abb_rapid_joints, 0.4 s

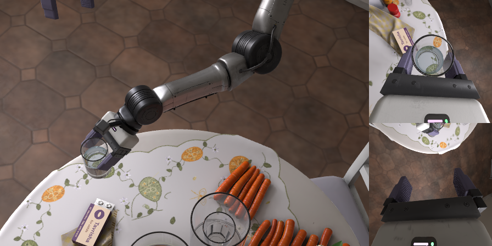R joints 75 31 -57 102 -111 87 -22, 586 -89 417, 39 35 -85, 92 -17 35, 94. L joints 47 10 -41 60 -156 39 13, 757 89 157, 77 -29 -56, -35 -94 1, 66. Torso joints 385. Camera 1174 610 1344, -44 -28 -85, -56 83 2
T_ROB_R: MoveAbsJ [74.6,30.7,-56.7,101.9,-110.8,87.3,-21.6], vmax, fine, tool0;
T_ROB_R: g_MoveTo 94.0;
T_ROB_L: MoveAbsJ [46.7,9.9,-40.6,60.4,-155.7,39.5,12.5], vmax, fine, tool0;
T_ROB_L: g_MoveTo 65.8;
Set_torso [384.6];

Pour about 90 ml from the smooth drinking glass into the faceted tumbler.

T_ROB_R: MoveAbsJ [74.6,30.7,-56.7,101.9,-110.8,87.3,-21.7], vmax, fine, tool0;
T_ROB_L: MoveAbsJ [45.0,17.2,-33.1,72.2,-155.7,49.3,21.4], vmax, fine, tool0;
T_ROB_L: g_MoveTo 55.9;
